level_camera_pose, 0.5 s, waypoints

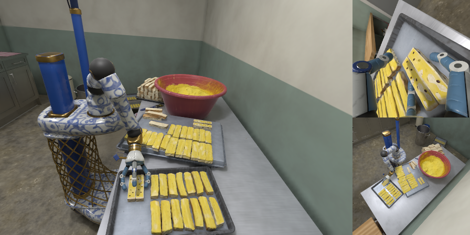R -133 626 523, 15 55 -82, -10 84 54, 88, tips 0 -52 147, 45 26 146, -45 26 146. Base. Camera 1489, 3 47 88, 100 -7 0
R467656381515555418490584554088t500500500i500500500m500500500 B500500500

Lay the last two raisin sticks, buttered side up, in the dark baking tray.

R466655381521554419504583556088
